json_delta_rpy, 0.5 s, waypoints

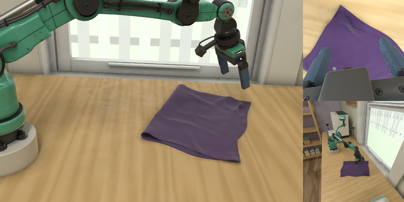R 507 -194 104, 37 -8 -92, -35 -94 -6, 76. Camera -195 -615 420, 63 63 -44, 72 -69 4

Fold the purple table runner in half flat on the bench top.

{"arm": {"position": {"x": -31.7, "y": -3.6, "z": 34.8}, "rotation": {"roll": 2.2, "pitch": 7.6, "yaw": -20.6}}}
